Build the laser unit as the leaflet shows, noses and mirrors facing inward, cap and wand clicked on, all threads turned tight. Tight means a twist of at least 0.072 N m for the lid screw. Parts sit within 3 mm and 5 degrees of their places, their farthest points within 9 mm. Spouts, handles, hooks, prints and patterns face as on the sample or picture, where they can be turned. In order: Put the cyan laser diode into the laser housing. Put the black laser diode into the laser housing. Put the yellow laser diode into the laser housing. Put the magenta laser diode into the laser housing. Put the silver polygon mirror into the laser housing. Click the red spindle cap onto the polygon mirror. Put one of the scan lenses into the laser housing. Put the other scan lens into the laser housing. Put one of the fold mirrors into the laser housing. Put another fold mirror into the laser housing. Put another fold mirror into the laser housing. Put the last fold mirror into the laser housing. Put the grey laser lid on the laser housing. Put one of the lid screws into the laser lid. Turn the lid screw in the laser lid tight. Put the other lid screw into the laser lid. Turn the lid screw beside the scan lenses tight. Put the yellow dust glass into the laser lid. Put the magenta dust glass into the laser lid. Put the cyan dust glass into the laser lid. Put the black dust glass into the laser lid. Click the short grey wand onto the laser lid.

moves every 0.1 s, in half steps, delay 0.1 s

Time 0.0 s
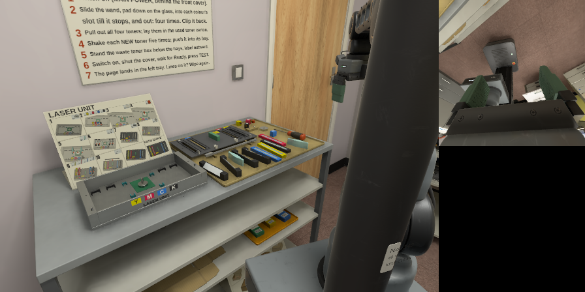C525 R593551430500600500597500526094e568500349

hold
B500500497
B500500488
B500500474
R502500500 B500500461
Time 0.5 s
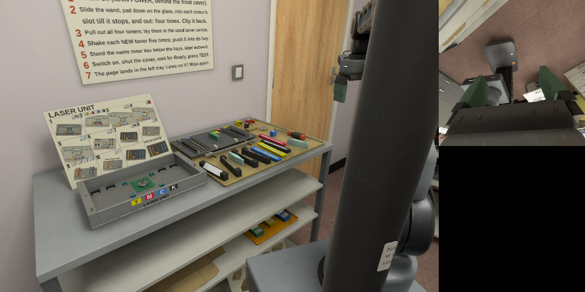C525 R597551429500600500597500523094e569500349

B500500450
B500500442
R502500500 B500500434
B500500429
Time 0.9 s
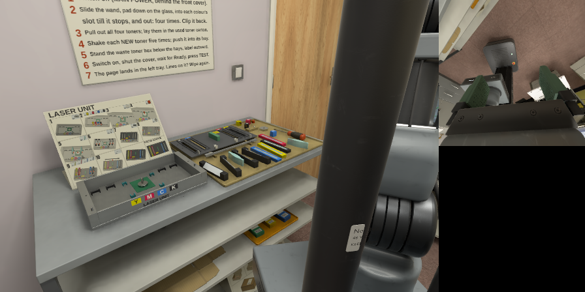C525 R616551422500600500600500505094e574500348

B500500426
B500500424
B500500424
B500500426
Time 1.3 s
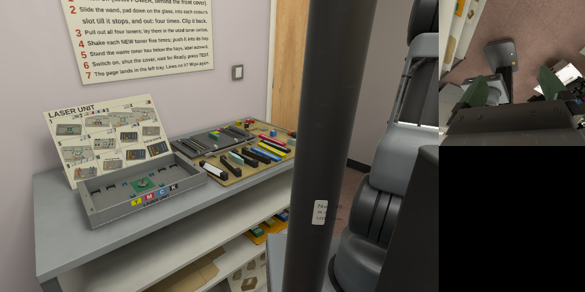C525 R639551407500600500598500483094e582500345

B500500430
B500500437
B500500446
B500500458
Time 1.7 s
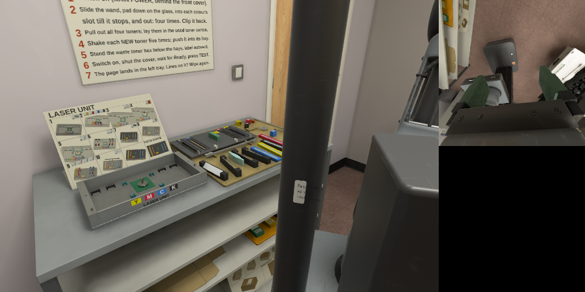C525 R655551392500600501593500464094e587500342

R498500500 B500500468
B500500479
R498500502 B501500491
B508500494
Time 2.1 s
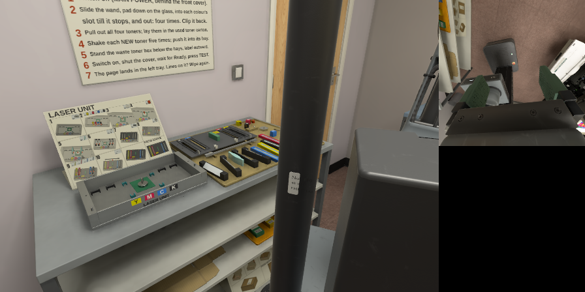C525 R660551385500600501591500457094e588500340

B520500486
B534499473
B546498463
B554498459
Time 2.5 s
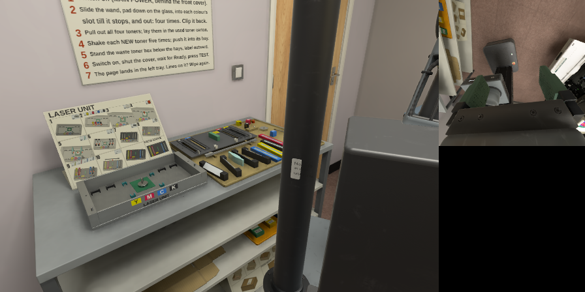C525 R671551390500600501587500451094e596500351

R502500500 B559498457
B560498455
B557498455
B550498462
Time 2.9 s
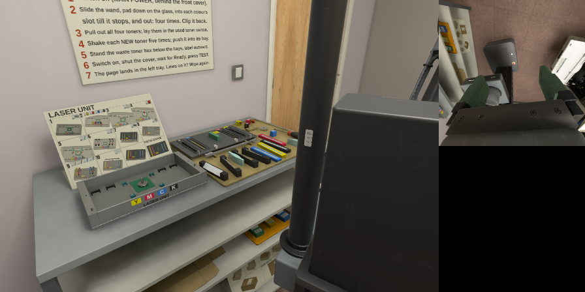C525 R692551398500600500580500440094e613500368

B540499470
B526499481
B513500491
R498498500
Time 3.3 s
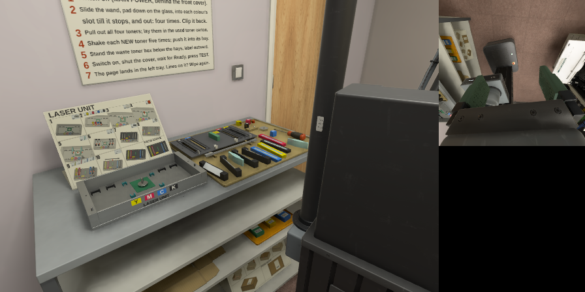C525 R703551401500600500576500435094e622500377

hold
R498500500
hold
hold
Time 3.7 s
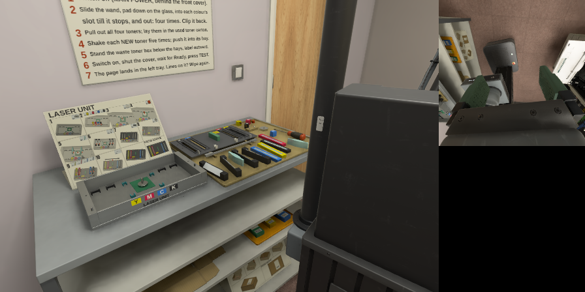C525 R703551401500600500576500435094e622500377

hold
B501500503
B503500509
B505500518
B508500526
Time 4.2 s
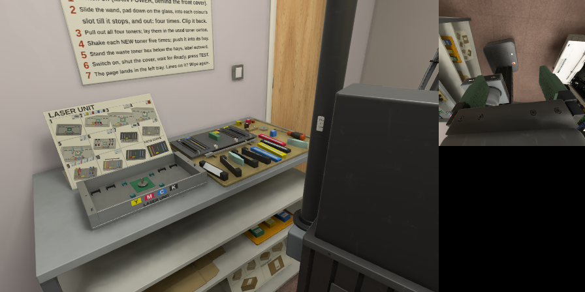C525 R702551403500600501577500436094e622500378

R500500502 B510500534
B512500541
B514501548
B517501554
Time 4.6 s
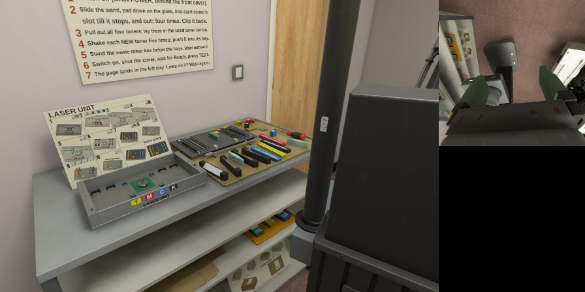C525 R700551419500600501583500445094e623500386

B518501558
R498500502 B520501563
B521501570
B523502574
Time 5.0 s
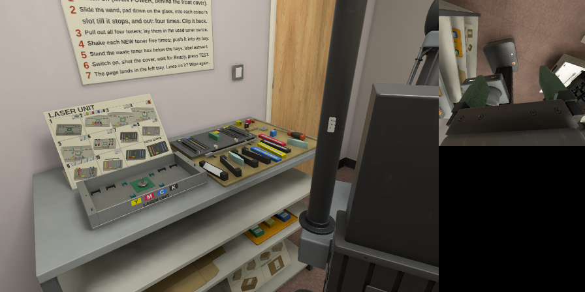C525 R692551444500600501592500461094e622500398

B523502576
B524502578
B525502581
B525502583
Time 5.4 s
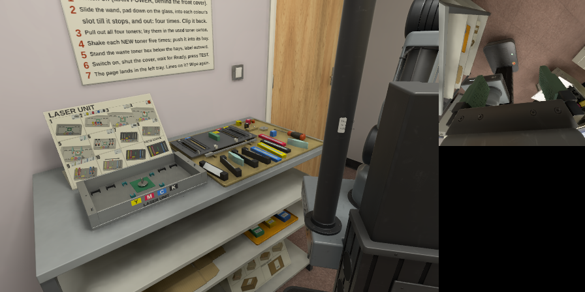C525 R675551474500600500599500484094e618500412

B526502583
B525502582
B525502581
B524502579
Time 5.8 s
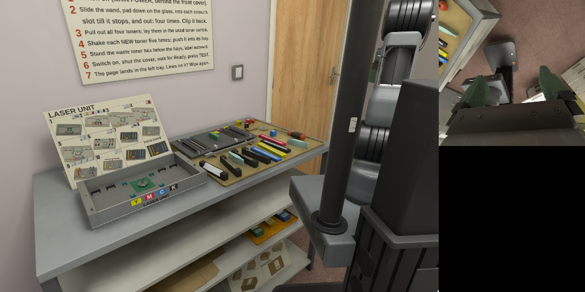C525 R649551500500600500600500509094e610500426

B524502576
B523502572
B522502570
B520502565
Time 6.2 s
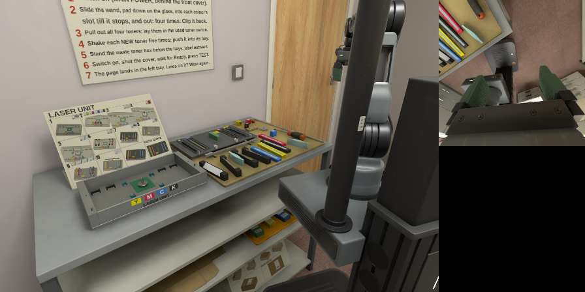C525 R621551518500600500595500532094e600500437

B518502559
B516502553
B514501546
R502500500 B513501540
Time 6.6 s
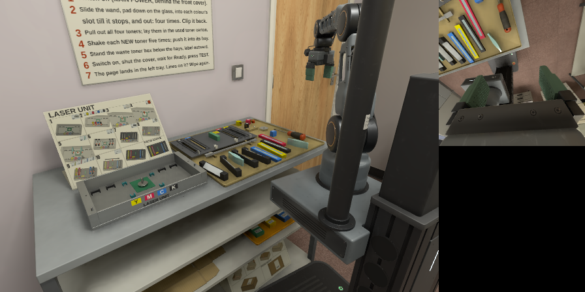C525 R597551526500600500588500548094e592500443

R502500500 B511501534
B508501526
B505501519
B503501512
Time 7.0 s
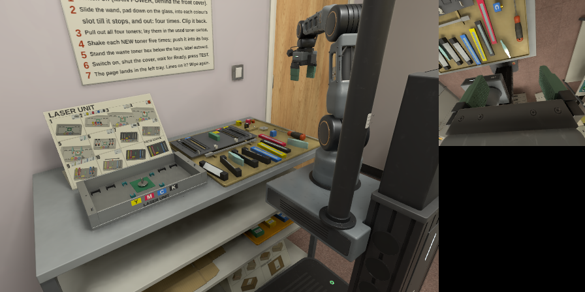C525 R584551530500600500583500556094e587500445

R502500500
hold
hold
hold
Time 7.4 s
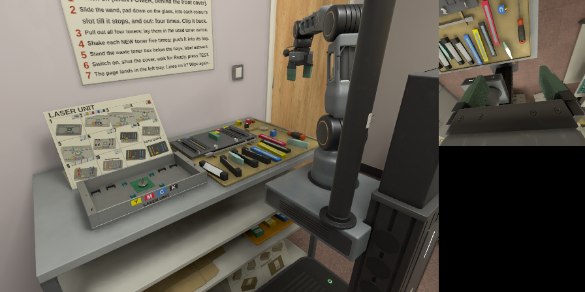C525 R583551530500600500582500557094e586500445

R496512504500508500460 B500500500
R492528508500520500460
R484550516500534500460
R478568524500548500500
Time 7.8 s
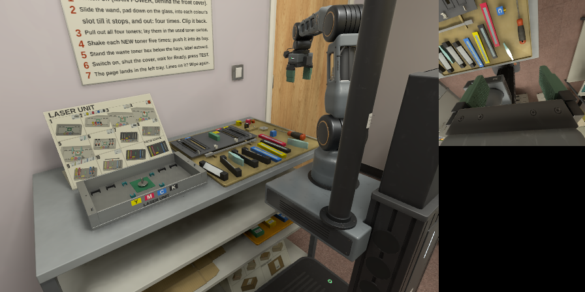C525 R582556531500600500588500548094e586500448

R474580528500556500460
R472586528500560500460
R472586528502562500464
R472588530502564500500
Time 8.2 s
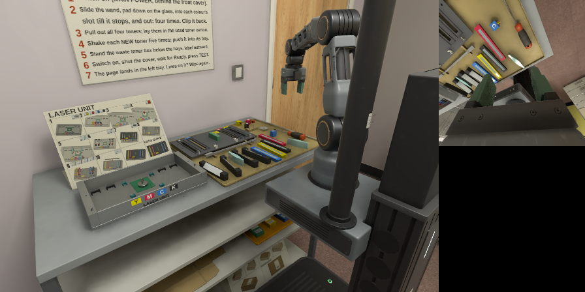C525 R576573537500600500600500508058e584504457

R472586530500562502500
R472586528500560502500
R472586528502562500500
R472586530502562500500
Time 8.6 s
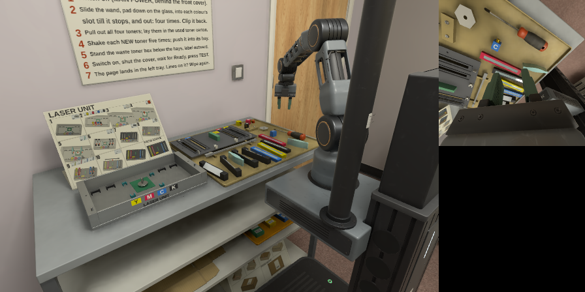C525 R570592544499600500592500462036e581510468

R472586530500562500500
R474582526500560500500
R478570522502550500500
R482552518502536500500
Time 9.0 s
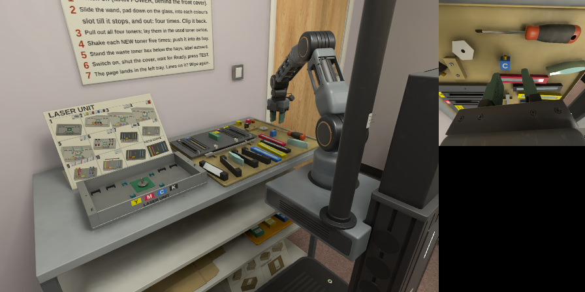C525 R564611550500600500566500425036e577519479

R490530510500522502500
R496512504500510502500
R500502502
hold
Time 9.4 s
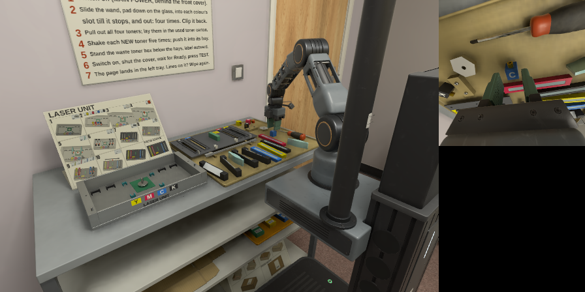C525 R562617552499600500554501416036e576521482

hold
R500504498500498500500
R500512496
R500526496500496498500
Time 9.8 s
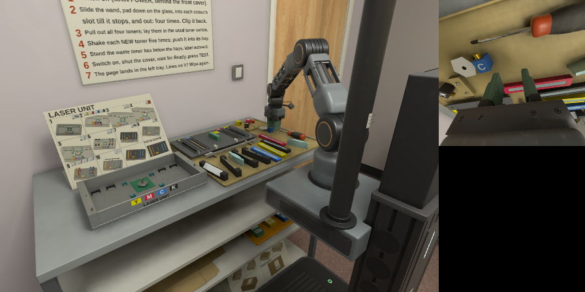C525 R562617552499600500555501416036e576522482

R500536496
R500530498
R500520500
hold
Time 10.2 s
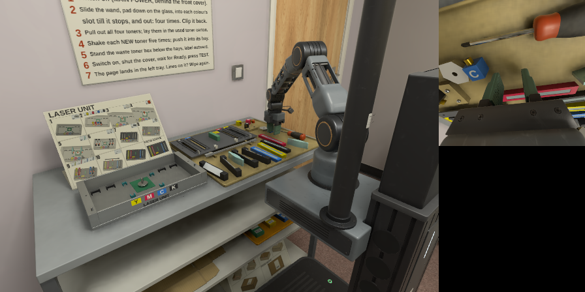C525 R562624551500600500556500417036e576524484

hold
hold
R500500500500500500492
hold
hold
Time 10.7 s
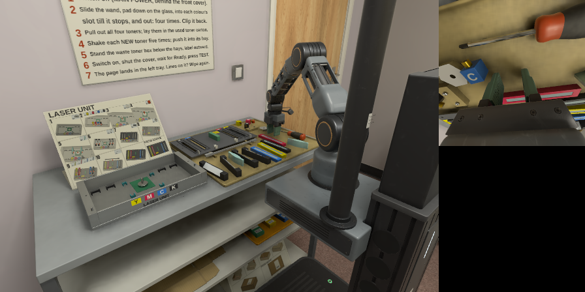C525 R562625551500600500556500417036e576524484

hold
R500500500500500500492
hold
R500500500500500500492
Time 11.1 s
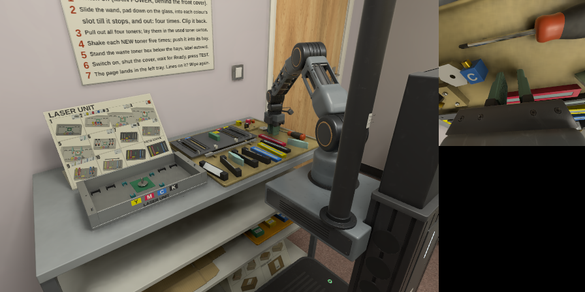C525 R562625551500600500556500417022e576524484

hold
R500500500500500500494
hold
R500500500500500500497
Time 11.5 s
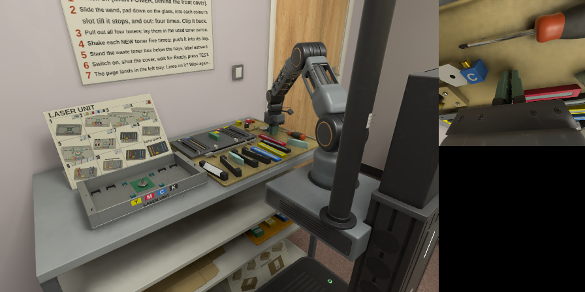C525 R562625551500600500556500417005e576524484

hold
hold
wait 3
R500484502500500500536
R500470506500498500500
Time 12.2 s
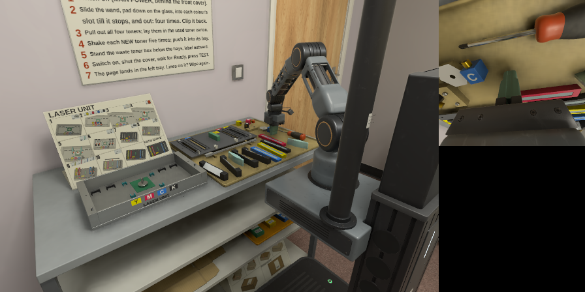C525 R562624551500600500556500417000e576524484

R498462526500494500500
R497462550500488500500
R495476562500486500500
R495492562500486500500
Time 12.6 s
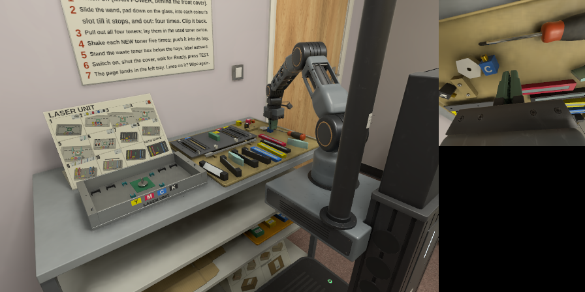C525 R561616559500600500561500421011e576527487

R499502540500490500500
R500502520
hold
hold
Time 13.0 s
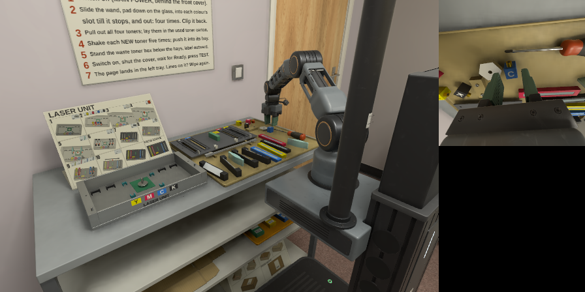C525 R561616566500600500566500425036e575532490

hold
R500508500
R500520500
R500530500
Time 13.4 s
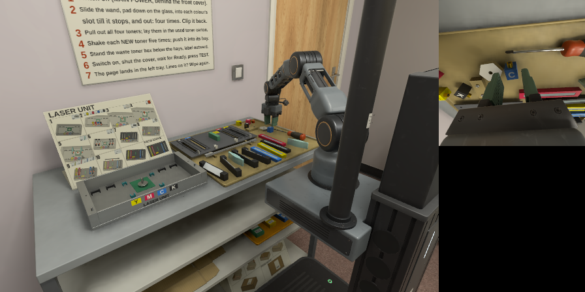C525 R561618566500600500566500425036e575533491

R500532500
R500522500
hold
hold
